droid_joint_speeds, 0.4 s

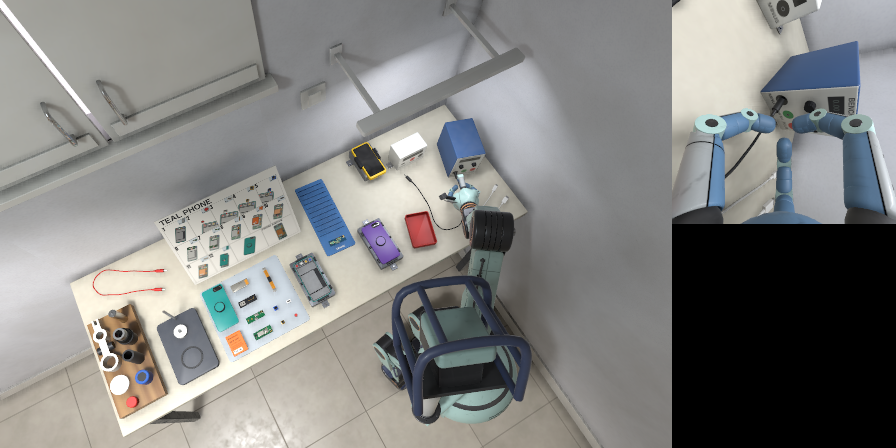R joints 46 22 131 -15 -46 58, 392 -401 77, 70 -55 -46, -16 -75 64, 22, tips 0 -19 133, 16 9 133, -16 10 132. Torso joints 157. Base. Camera 47 460 1596, 30 -24 -92, -60 -80 1

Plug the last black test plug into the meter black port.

[0.04, -0.01, -0.06, -0.43, 0.07, 0.35, 0.84, 0.000, 0.000, 0.000, 0.000, 0.000, 0.000, 0.000, 0.000, 0.000, 0.000, 0.000, 0.000, 0.000]
